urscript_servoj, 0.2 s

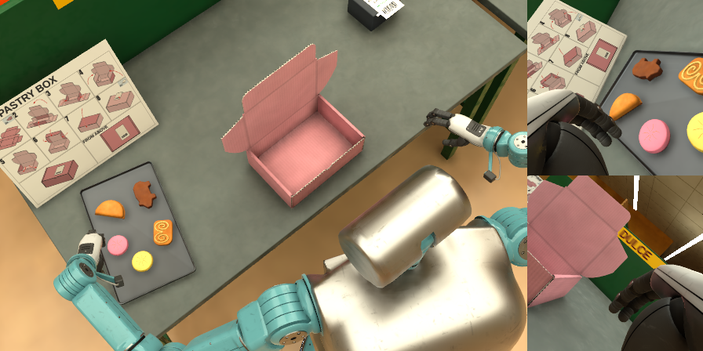R joints -36 78 18 124 152 -4 -87, 447 -298 130, 47 33 -82, 67 47 57, 60, tips 15 9 124, 21 84 125, 5 84 125. L joints -2 57 38 84 72 -74 -37, 409 629 109, 3 10 -99, -99 17 -1, 60, tips 15 -9 124, 21 -84 126, 4 -84 125. Torso joints 267. Base. Camera -137 276 1527, 40 -7 -91, -30 -95 -6
servoj([-0.6320, 1.3616, 0.3084, 2.1644, 2.6571, -0.0642, -1.5187]) # right
rq_move(95) # right
set_thumb([0.015, 0.009, 0.124]) # right
set_index([0.021, 0.084, 0.125]) # right
set_middle([0.005, 0.084, 0.125]) # right
servoj([-0.0393, 0.9995, 0.6701, 1.4742, 1.2482, -1.2877, -0.6518]) # left
rq_move(96) # left
set_thumb([0.015, -0.009, 0.124]) # left
set_index([0.021, -0.084, 0.126]) # left
set_middle([0.004, -0.084, 0.125]) # left
set_torso([0.267])
set_base([0.000, 0.000, 0.0000])

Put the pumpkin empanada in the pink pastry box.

servoj([-0.6213, 1.3659, 0.2968, 2.1618, 2.6589, -0.0620, -1.5182]) # right
rq_move(94) # right
servoj([-0.0370, 0.9993, 0.6673, 1.4723, 1.2486, -1.2856, -0.6528]) # left
rq_move(95) # left
set_thumb([0.015, -0.009, 0.125]) # left
set_base([-0.013, 0.047, -0.1144])
